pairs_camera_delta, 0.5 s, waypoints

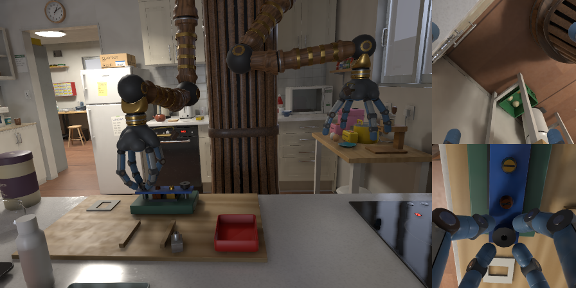R -225 116 813, 5 97 23, -73 19 -66, 38, tips 0 -29 179, 29 0 179, 0 29 179, -29 0 178. L 510 -53 948, 5 97 23, -100 5 4, 195, tips 0 110 179, 110 0 179, 0 -110 179, -110 0 179. Camera 1231, -5 -97 -22

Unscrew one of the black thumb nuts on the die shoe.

R: position x=+0 y=+1 z=+0 rotation rx=+2.2 ry=+51.3 rz=+11.8 grip=-1 thumb thumb_x=+0 thumb_y=+1 thumb_z=-1 index index_x=+0 index_y=+0 index_z=+0 middle middle_x=+0 middle_y=+0 middle_z=+0 ring ring_x=+0 ring_y=+0 ring_z=+0 | L: position x=+0 y=+0 z=-1 rotation rx=-0.1 ry=+0.0 rz=+0.0
